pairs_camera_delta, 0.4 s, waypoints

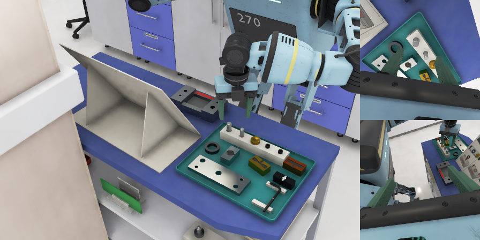R -1 -473 1356, 64 73 -22, -71 46 -54, 110. L 157 -18 1170, 5 77 63, 100 -8 1, 65. Base. Camera 839, -6 -77 -63

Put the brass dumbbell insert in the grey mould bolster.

R: position x=+0 y=+0 z=+0 | L: position x=+36 y=+49 z=-51 rotation rx=+1.4 ry=+24.4 rz=+19.9 | base forward=-1 left=+0 turn_left=+0.0
